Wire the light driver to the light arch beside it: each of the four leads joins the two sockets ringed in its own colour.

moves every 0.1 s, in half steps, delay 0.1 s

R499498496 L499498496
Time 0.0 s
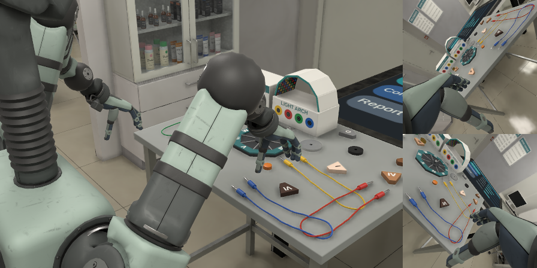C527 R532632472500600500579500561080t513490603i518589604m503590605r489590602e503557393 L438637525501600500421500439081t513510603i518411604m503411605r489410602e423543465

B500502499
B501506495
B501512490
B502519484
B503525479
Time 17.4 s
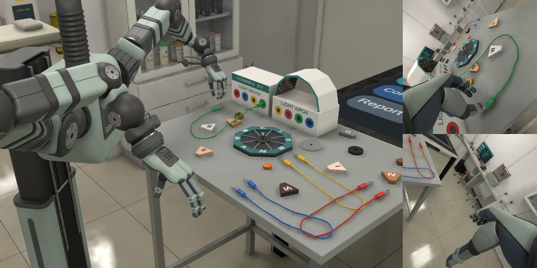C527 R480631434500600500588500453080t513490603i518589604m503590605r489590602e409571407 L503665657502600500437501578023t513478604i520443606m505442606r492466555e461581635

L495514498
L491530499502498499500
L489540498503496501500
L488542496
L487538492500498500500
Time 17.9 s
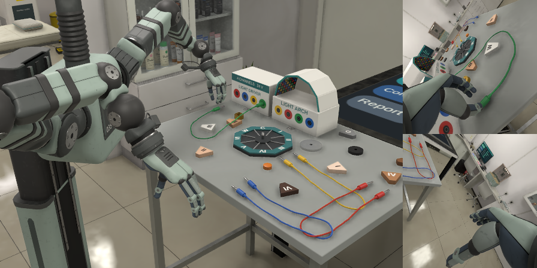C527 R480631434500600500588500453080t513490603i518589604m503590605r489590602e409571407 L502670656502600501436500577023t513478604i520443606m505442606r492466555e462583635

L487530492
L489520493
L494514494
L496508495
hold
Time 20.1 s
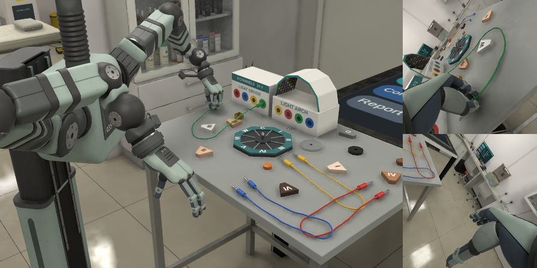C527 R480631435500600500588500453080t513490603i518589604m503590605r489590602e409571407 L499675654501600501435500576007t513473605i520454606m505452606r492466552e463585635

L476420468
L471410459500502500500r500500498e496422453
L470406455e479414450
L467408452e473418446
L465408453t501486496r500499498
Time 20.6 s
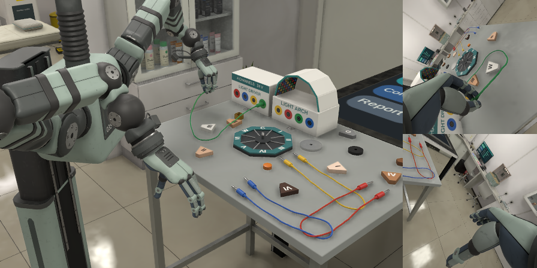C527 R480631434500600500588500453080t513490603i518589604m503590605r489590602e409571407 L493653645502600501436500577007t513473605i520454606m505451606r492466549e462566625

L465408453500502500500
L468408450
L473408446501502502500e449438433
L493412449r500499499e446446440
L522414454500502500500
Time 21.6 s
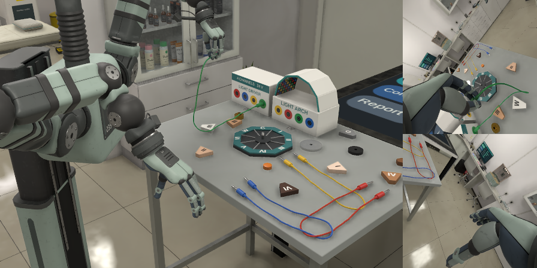C527 R480631434500600500588500453080t513490603i518589604m503590605r489590602e409571407 L502614617501600503438498578007t513473605i520454606m506451606r492464547e449541596

L564496417499502498500
L565504418
L569512425
L577524440500502500500
L582536457
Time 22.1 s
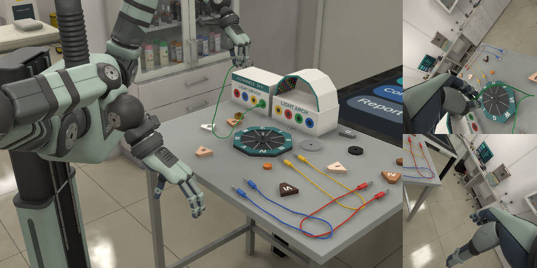C527 R480631434500600500588500453080t513490603i518589604m503590605r489590602e409571407 L521615596501600503439498579007t513472605i520454606m506451606r492464547e458542585

L584552473
L578566486
L570576499501502497500
L563582510
L555588517
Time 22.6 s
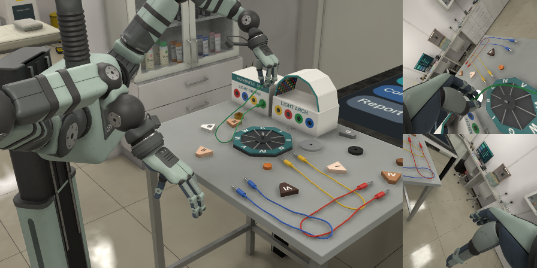C527 R480631434500600500588500453080t513490603i518589604m503590605r489590602e409571407 L542632591500600504440497580007t513472605i520454606m506451606r492464547e475553586

L550590521
L548590522500502500500
L545590520
L540586518
L531574517
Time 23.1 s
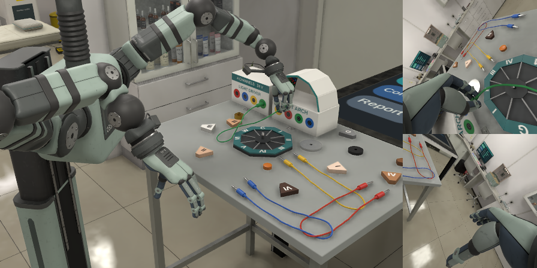C527 R480631434500600500588500453080t513490603i518589604m503590605r489590602e409571407 L556657596500600503441497581007t513472605i520454606m506451606r492464547e490573595

L519556512
L510538509
L504522505
L501510502
hold
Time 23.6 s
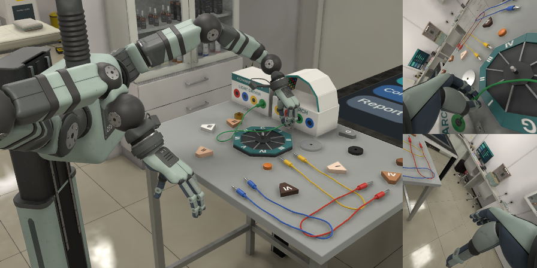C527 R480631434500600500588500453080t513490603i518589604m503590605r489590602e409571407 L560668599500600503441497581007t513472605i520454606m506451606r492464547e494587600

hold
hold
L498498501501500497500
L499498504501502497500
L502498506502502499500
L503500508
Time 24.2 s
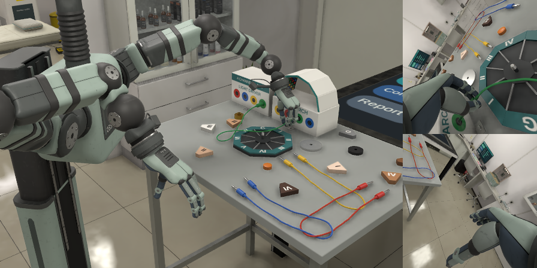C527 R480631434500600500588500453080t513490603i518589604m503590605r489590602e409571407 L561669600502600504442498581007t513472605i520454606m506451606r492464547e494587600

L504500507
L504498507
L506498506
L506498506t501487496
L504498505t501489497i499504499m499506498
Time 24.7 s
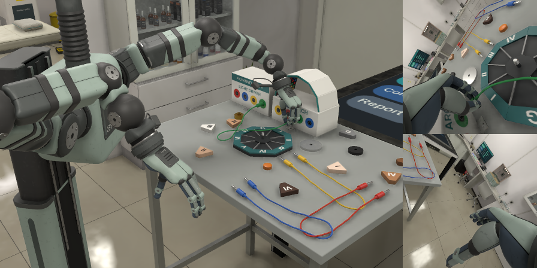C527 R480631434500600500588500453080t513490603i518589604m503590605r489590602e409571407 L563669602501600505442497581007t513472605i520454606m506451606r492464547e494590602

hold
Li499505498
Lm500507497
hold
L499498503t501484495i499507497m500509496r500500501
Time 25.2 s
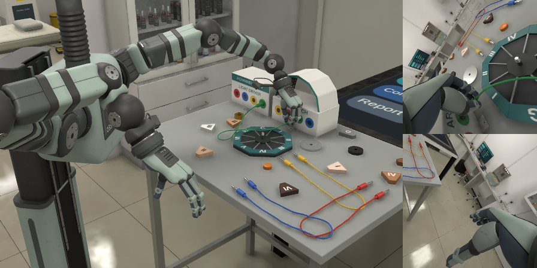C527 R480631434500600500588500453080t513490603i518589604m503590605r489590602e409571407 L563669602501600505442497581007t513473605i520454606m505451606r492464547e494592603

L504498505t502481493i498508497m499510495
L507498508501498497500
L510498511t502479492i498509496m499512494r500500499
L511498513502500495500t502477491i498511496m499513494
L510498516508500491500t501475490i497512495m499514493
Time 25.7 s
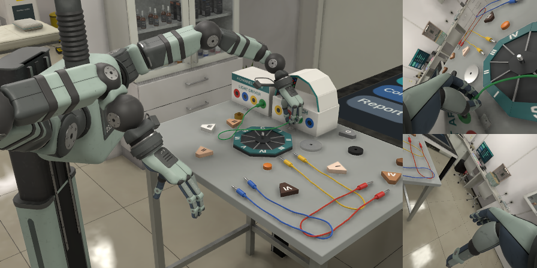C527 R480631434500600500588500453080t513490603i518589604m503590605r489590602e409571407 L565669603502600505441497581007t514472605i520454605m506451606r492464547e494593604

L507498514511500488500
L509496514510500486500
L512498517511500483500
L515500520511498483500
L517500524510498486500
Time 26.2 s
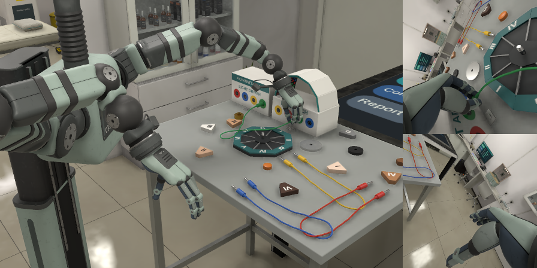C527 R479631433500600500588500453080t513490603i518589604m503590605r489590602e409571407 L566669604513598513442497582006t516470605i519453606m505450607r492464547e495590601

L522500526511498488500
L522500526509498490500
L512500517504498494500
L510498516
hold
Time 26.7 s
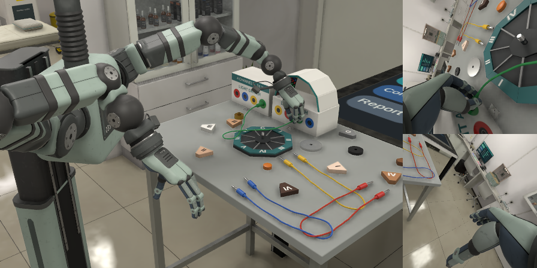C527 R479631434500600500588500453080t513490603i518589604m503590605r489590602e409571407 L568669606518597517442497582006t517470605i520452606m505450607r492464547e495589598

hold
L501500504t499488496i499507498m500508497
L492498496t499500500i500501500m500501500
L489496493t500501500i500499500m500499500
L487492492
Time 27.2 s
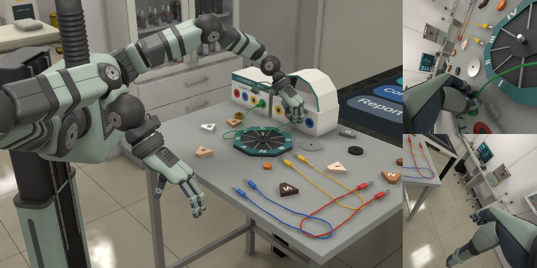C527 R480631434500600500588500453080t513490603i518589604m503590605r489590602e409571407 L568669606519596518441497581008t516472605i520452606m505450607r492464547e495587597

L480478486t501500499i500498499m500499499
L478466480500496500500t501501500i500498500
L483468470499484503500t500505500i500494500m500496500r500501502
L492478465497470503500t498507500i500492500m500493499r500501504
L497486461495466504500t497506499m500494499r500501504
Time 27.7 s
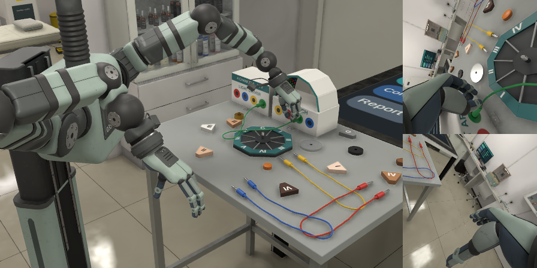C527 R480631434500600500588500453080t513490603i518589604m503590605r489590602e409571407 L564663600517597519435497576014t516474605i520448606m505447606r492464547e494578590

L500490462495464504500t497503500m500497499r500501505
L500492462494464502500r500501505
L499494460494464502500
L500494462494466502500t499500500r500500503
L502496461494466502500
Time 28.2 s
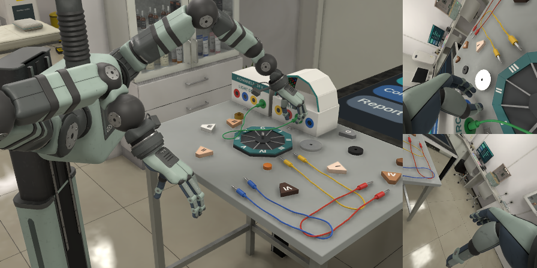C527 R480631434500600500588500453080t513490603i518589604m503590605r489590602e409571407 L564661590508598518414498550023t513479605i520443606m505443605r492466554e491570577

L502498461494464502500r500500501
L502498461494464502500
L502498461494464500500
L500500462494464500500
L500502464494466500500
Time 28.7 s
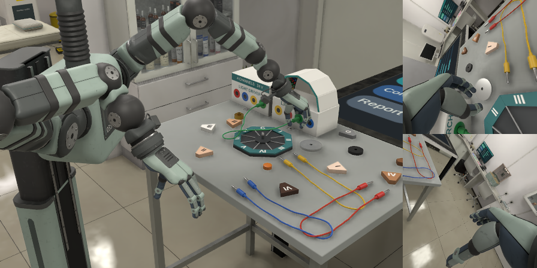C527 R480631434500600500588500453080t513490603i518589604m503590605r489590602e409571407 L565661579501599514402498519023t513478605i520443606m505443605r492466556e489568566

L502502463493466498500
L502502461493464498500
L500504462494464500500
L500506464495464498500
L500506464495464498500
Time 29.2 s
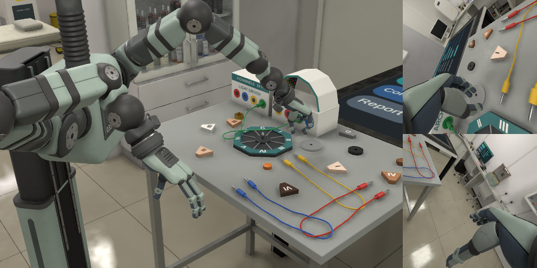C527 R480631434500600500588500453080t513490603i518589604m503590605r489590602e409571407 L565662568498600508401499487023t513478605i520443606m505443605r492466556e487568556

L500506464493466498500
L500506464495466498500
L500506468495466498500e503516484
L499504473495472498500e506512498
L497502486497484499500e506508506
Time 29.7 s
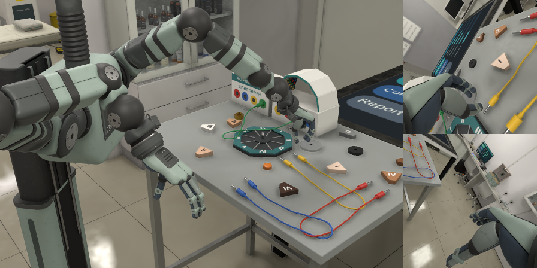C527 R480631434500600500588500453080t513490603i518589604m503590605r489590602e409571407 L566664558498600502410499456023t513478605i520443606m505443605r492466556e486572548

L498502494e506506506
hold
hold
hold
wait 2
L498498507
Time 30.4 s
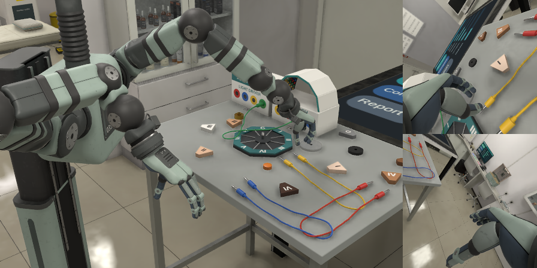C527 R480631434500600500588500453080t513490603i518589604m503590605r489590602e409571407 L566664557498600502412499452023t513478605i520443606m505443605r492466556e487573549

hold
hold
hold
L500516500
L502532499500498500500
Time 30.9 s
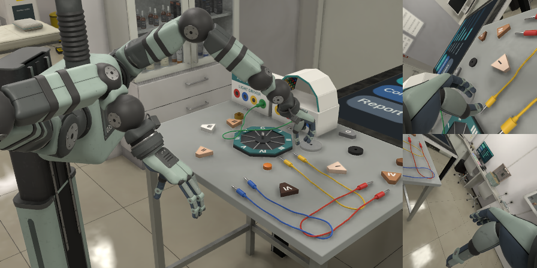C527 R480631434500600500588500453080t513490603i518589604m503590605r489590602e409571407 L566665557498600502412499453023t513478605i520443606m505443605r492466556e487572550

L503544497
L502546495
L504542492
L503534490501500497500
L504522492
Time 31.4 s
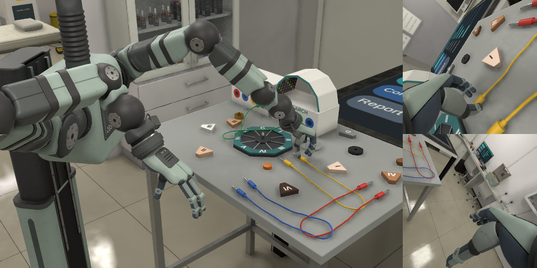C527 R480631434500600500588500453080t513490603i518589604m503590605r489590602e409571407 L567676555498600502412499452023t513478605i520443606m505443605r492466556e491580548

L502512495
L499508498
L498504501
hold
hold
L500502500t500496500i500505500m500504500
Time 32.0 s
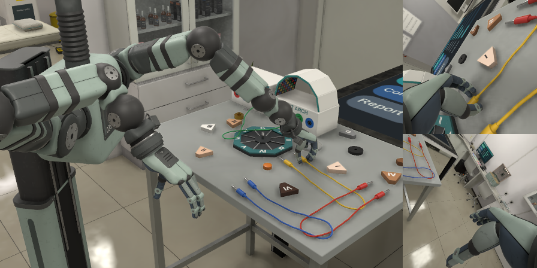C527 R480631434500600500588500453080t513490603i518589604m503590605r489590602e409571407 L568679554499600502412500452023t513478605i520443606m505443605r492466556e492584547

L499504498t500495500i500506500m500505500
Li500506500m500505500
L498504501t501494500i500507500m500505500
Lt501494500i500507500m500505500
Lt501494500i500507500m500505500
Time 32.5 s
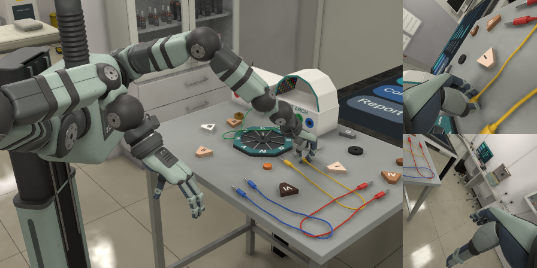C527 R480631434500600500588500453080t513490603i518589604m503590605r489590602e409571407 L568679553499600502412500452013t512475605i520450606m505449606r492466556e492585547

Lt501497499i500507499m500501499
Lt501493498i500503499m500502499
Lt502488496i499503498m500504498r500500498
Lt502485495i498503497m500506497
Li498506497m500507497r500500497
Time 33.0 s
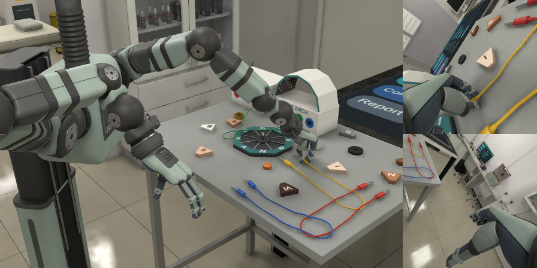C527 R480631434500600500588500453080t513490603i518589604m503590605r489590602e409571407 L568679553499600502412500452008t512473605i520454606m505450605r492466555e492585547

L499500503t502486496
L498486505r500500498
L498466507r500500498
L496438508
L494418508r500500498
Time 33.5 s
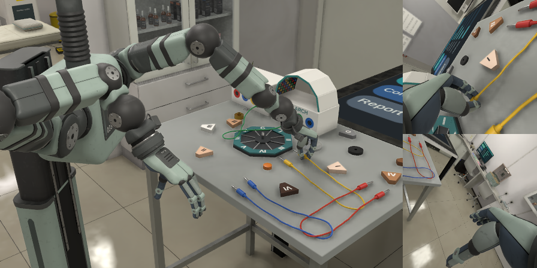C527 R480631434500600500588500453080t513490603i518589604m503590605r489590602e409571407 L568674554499600502412500452007t512472605i520454605m506450605r492466551e491582547

L494402513
L493400522r500500498
L485418543499506503500
L478444565499514503500r500499498
L475470574500526500500
